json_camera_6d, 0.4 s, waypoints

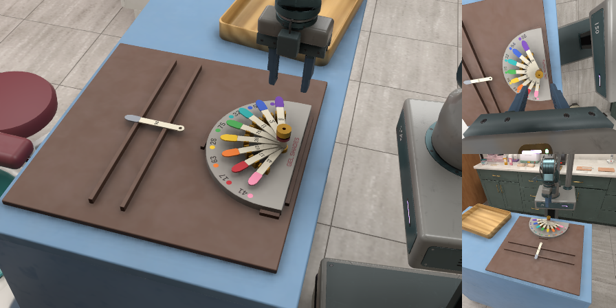R 99 -126 943, -1 70 71, 94 26 -24, 45. Camera 1657, 2 -70 -71
{"arm": {"position": [0.099, -0.126, 0.943], "rotation": [0.354, -0.665, 0.658, 0.935, 0.262, -0.238], "gripper": 0.045}}

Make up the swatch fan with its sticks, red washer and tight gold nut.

{"arm": {"position": [0.099, -0.144, 0.924], "rotation": [0.353, -0.666, 0.657, 0.936, 0.259, -0.240], "gripper": 0.045}}
